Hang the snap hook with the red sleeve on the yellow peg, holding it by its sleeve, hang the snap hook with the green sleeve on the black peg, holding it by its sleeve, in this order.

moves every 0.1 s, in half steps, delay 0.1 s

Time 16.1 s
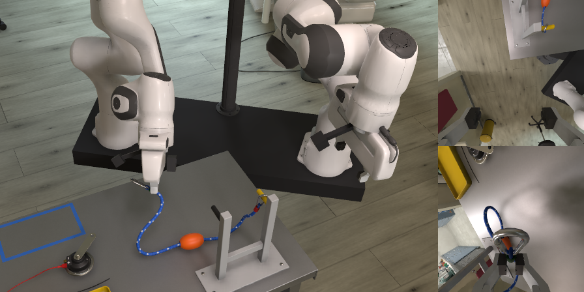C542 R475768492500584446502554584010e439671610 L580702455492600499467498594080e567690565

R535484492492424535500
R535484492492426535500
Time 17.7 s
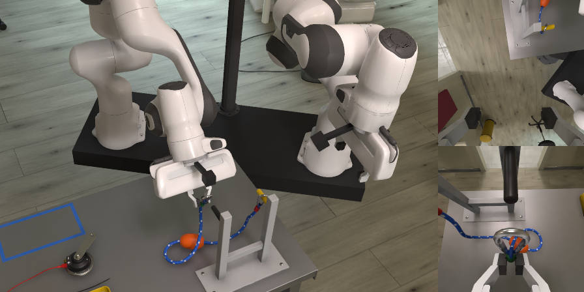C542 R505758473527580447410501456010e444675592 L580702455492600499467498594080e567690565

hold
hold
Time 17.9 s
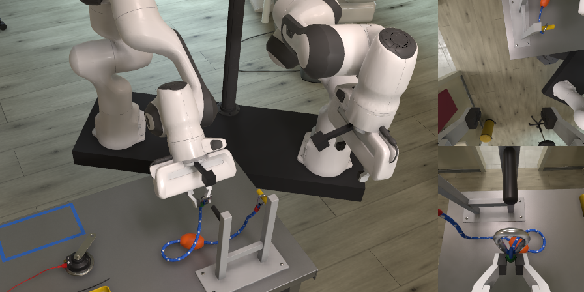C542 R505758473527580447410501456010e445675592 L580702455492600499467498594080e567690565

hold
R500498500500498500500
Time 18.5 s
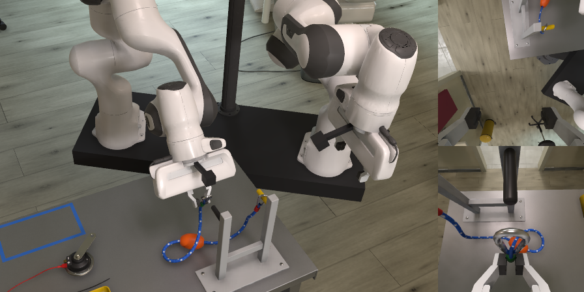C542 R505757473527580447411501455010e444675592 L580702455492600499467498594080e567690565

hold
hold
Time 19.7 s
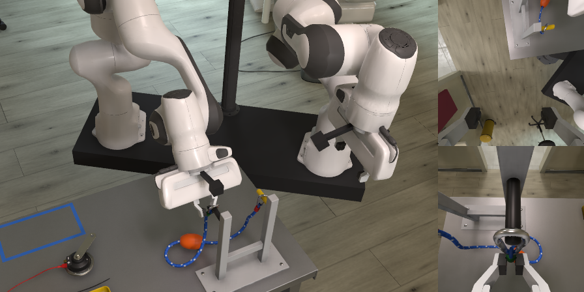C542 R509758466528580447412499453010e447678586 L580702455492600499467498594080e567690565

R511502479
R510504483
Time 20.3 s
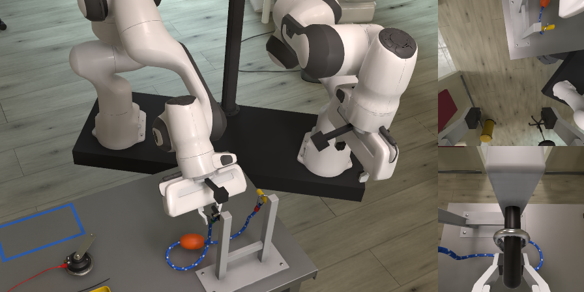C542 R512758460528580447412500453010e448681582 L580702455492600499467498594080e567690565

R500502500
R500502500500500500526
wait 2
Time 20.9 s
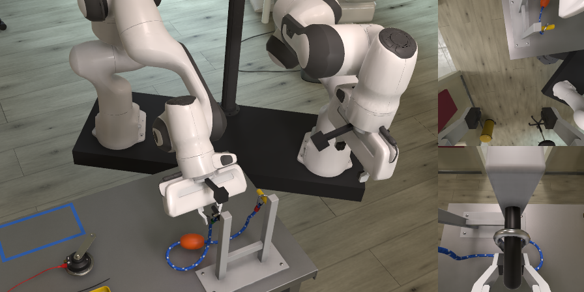C542 R512758460528580447412500453011e448681581 L580702455492600499467498594080e567690565

hold
R499500502
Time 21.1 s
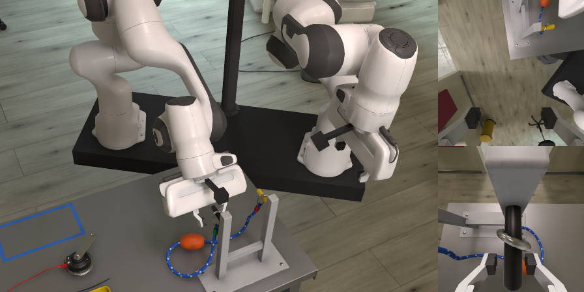C542 R512758460528580447412500453036e448681581 L580702455492600499467498594080e567690565

R493498512
R486496526
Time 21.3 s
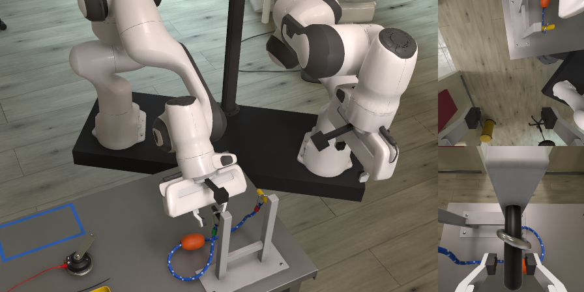C542 R512758461528580447412500453036e448681582 L580702455492600499467498594080e567690565

R472492548
R463490568
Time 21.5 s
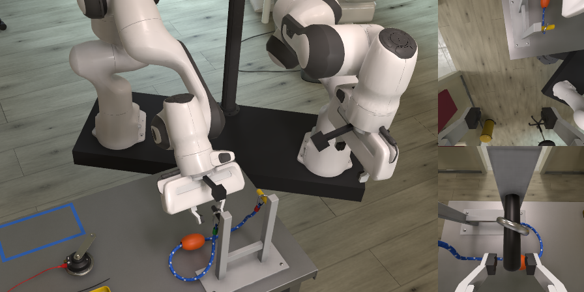C542 R510758462528580447412500453036e447679584 L580702455492600499467498594080e567690565

R459482578
R459478578
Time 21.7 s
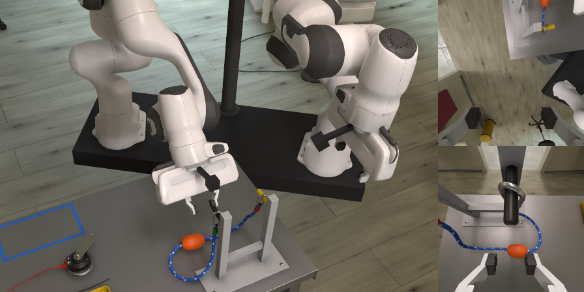C542 R506757471528580447412500453036e445676591 L580702455492600499467498594080e567690565

R463478568
R470478554502500501500
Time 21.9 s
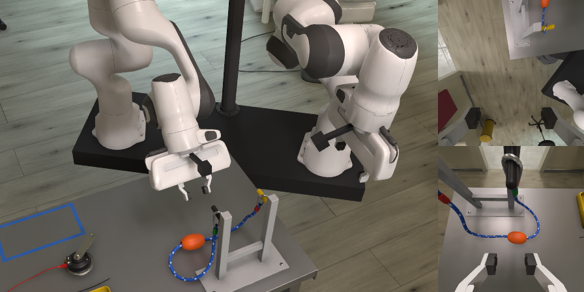C542 R501754480528579446412500453036e442673600 L580702455492600499467498594080e567690565

R480484536
R487490522
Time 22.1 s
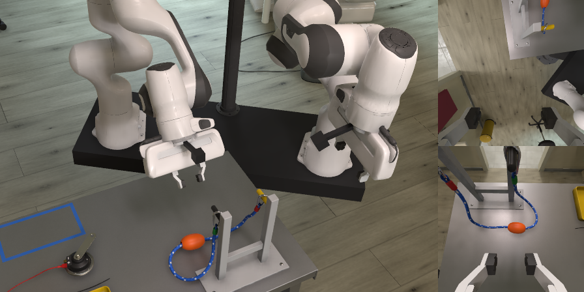C542 R499753485528579446412500453036e440671607 L580702455492600499467498594080e567690565

R494496510
R499498502
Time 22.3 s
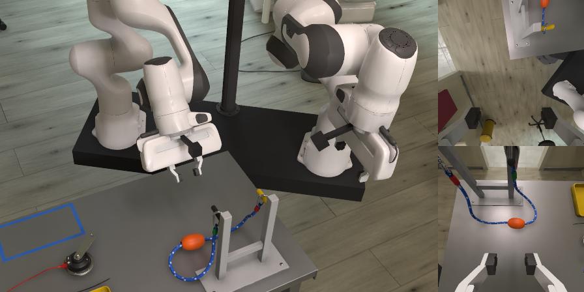C542 R496751489528580447412500453036e439671611 L580702455492600499467498594080e567690565

hold
hold
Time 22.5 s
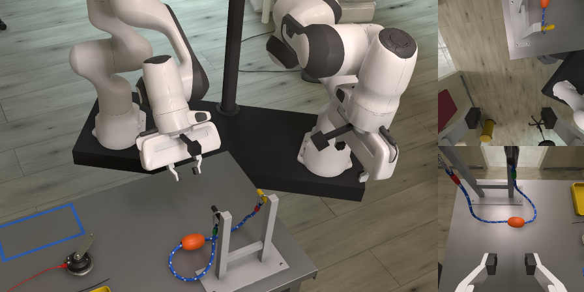C542 R496751489528580447412500453036e438671611 L580702455492600499467498594080e567690565

hold
hold
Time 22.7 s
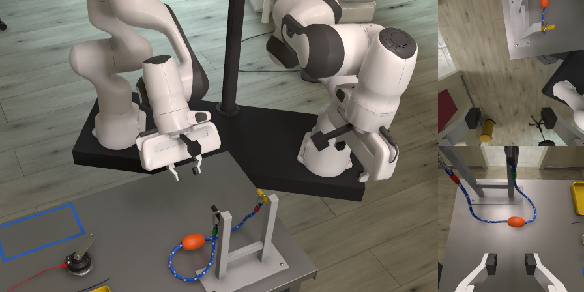C542 R496751489528580447412500453036e438671611 L580702455492600499467498594080e567690565

hold
hold
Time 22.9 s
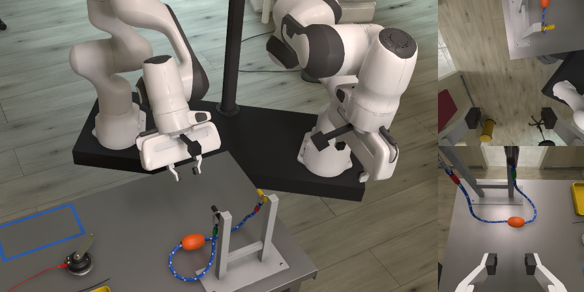C542 R496751489528580447412500453036e438671611 L580702455492600499467498594080e567690565

hold
hold
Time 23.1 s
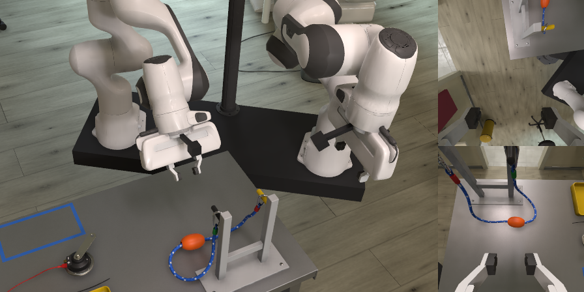C542 R496751489528580447412500453036e438671611 L580702455492600499467498594080e567690565

done
